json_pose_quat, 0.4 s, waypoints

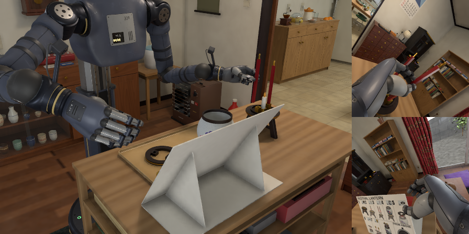R 655 -380 326, 18 86 -48, 98 -20 1, 34, tips 15 23 125, 21 71 125, 4 71 125, -12 72 122, -28 74 109. L 535 324 242, 98 -18 -10, -19 -98 -11, 5, tips 14 -36 125, 23 -56 125, 6 -56 126, -10 -42 56, -22 -41 51. Base. Camera 1157 -755 618, -64 65 -41, 71 70 1
{"right": {"position": [0.655, -0.380, 0.326], "rotation": [0.318, -0.666, -0.546, -0.396], "gripper": 0.034, "thumb": [0.015, 0.023, 0.125], "index": [0.021, 0.071, 0.125], "middle": [0.004, 0.071, 0.125], "ring": [-0.012, 0.072, 0.122], "little": [-0.028, 0.074, 0.109]}, "left": {"position": [0.535, 0.324, 0.242], "rotation": [0.025, 0.735, -0.108, 0.669], "gripper": 0.005, "thumb": [0.014, -0.036, 0.125], "index": [0.023, -0.056, 0.125], "middle": [0.006, -0.056, 0.126], "ring": [-0.010, -0.042, 0.056], "little": [-0.022, -0.041, 0.051]}, "base": [0.000, 0.000, 0.000]}

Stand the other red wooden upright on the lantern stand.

{"right": {"thumb": [0.015, 0.022, 0.125], "little": [-0.027, 0.074, 0.109]}, "left": {"position": [0.548, 0.343, 0.237], "rotation": [0.049, 0.702, -0.066, 0.707], "gripper": 0.000, "thumb": [0.015, -0.053, 0.119], "index": [0.022, -0.048, 0.123], "middle": [0.005, -0.047, 0.122], "ring": [-0.011, -0.042, 0.056], "little": [-0.021, -0.041, 0.051]}}
